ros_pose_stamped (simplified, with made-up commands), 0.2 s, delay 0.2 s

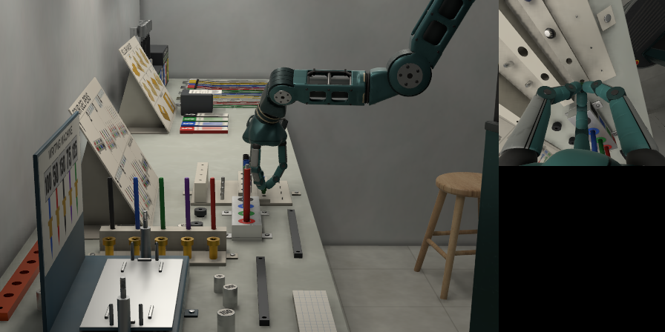R 379 347 50, 0 1 -100, -100 -8 0, 4, tips 0 -10 152, 9 5 153, -10 6 152. Base. Camera -1227 1226 564, 86 -45 -25, -46 -89 1
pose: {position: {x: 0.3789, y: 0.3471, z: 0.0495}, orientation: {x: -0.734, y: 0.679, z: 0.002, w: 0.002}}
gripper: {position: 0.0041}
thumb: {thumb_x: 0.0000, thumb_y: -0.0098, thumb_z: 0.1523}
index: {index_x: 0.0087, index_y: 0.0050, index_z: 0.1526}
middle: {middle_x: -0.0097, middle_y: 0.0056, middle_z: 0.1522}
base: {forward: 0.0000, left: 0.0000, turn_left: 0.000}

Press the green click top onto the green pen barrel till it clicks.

pose: {position: {x: 0.3586, y: 0.3631, z: 0.1272}, orientation: {x: -0.734, y: 0.679, z: 0.001, w: 0.002}}
gripper: {position: 0.0000}
thumb: {thumb_x: 0.0000, thumb_y: -0.0059, thumb_z: 0.1504}
index: {index_x: 0.0024, index_y: 0.0014, index_z: 0.1496}
middle: {middle_x: -0.0042, middle_y: 0.0029, middle_z: 0.1494}
base: {forward: 0.0003, left: 0.0000, turn_left: 0.000}
